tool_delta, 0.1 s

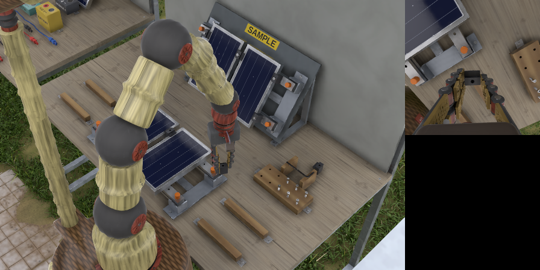R 64 1323 1120, 1 100 0, 97 -1 24, 29. Base. Camera 1475, 0 73 69, 100 0 0

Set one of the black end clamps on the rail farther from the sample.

R504439499501500481471 B500500500
